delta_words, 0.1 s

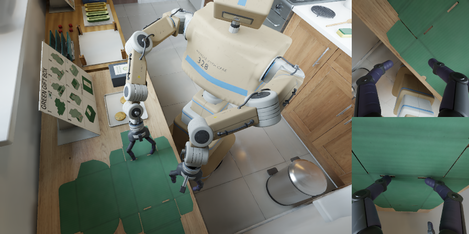R -87 841 367, 16 89 -42, 93 0 37, 66, tips 0 -46 146, 0 37 146. L 91 776 216, -4 99 -12, -94 0 34, 69, tips 0 44 146, 0 -42 147. Base. Camera 1608, 6 82 57, 100 -7 0

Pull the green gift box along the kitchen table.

R right 18 down 6 away 11 tipaway 2 ccw 4 open 6t500502500i500509501 L right 0 open 1t500501500i500500500 B500500500
